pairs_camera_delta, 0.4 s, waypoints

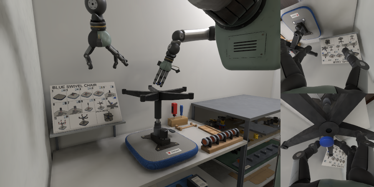R 124 -75 1011, -38 90 23, -18 17 -97, 33, tips 0 -27 145, 23 78 145, 0 24 147, -23 77 145. L -166 -124 666, -2 86 52, -99 6 -14, 86, tips 0 52 145, 23 -103 129, 0 -51 147, -23 -103 129. Base. Camera 568, -2 -99 -17

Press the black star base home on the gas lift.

R: position x=-8 y=+14 z=-8 rotation rx=+0.1 ry=-1.5 rz=+0.1 grip=-14 thumb thumb_x=+0 thumb_y=+10 thumb_z=-3 index index_x=+0 index_y=+0 index_z=+0 middle middle_x=+0 middle_y=-16 middle_z=-5 ring ring_x=+0 ring_y=+0 ring_z=+0 | L: position x=+1 y=+0 z=+1 rotation rx=-0.9 ry=+0.1 rz=-0.1 grip=-1 thumb thumb_x=+0 thumb_y=+0 thumb_z=+0 index index_x=+0 index_y=+0 index_z=+0 middle middle_x=+0 middle_y=+0 middle_z=+0 ring ring_x=+0 ring_y=+0 ring_z=+0 | base forward=+0 left=+0 turn_left=+0.0
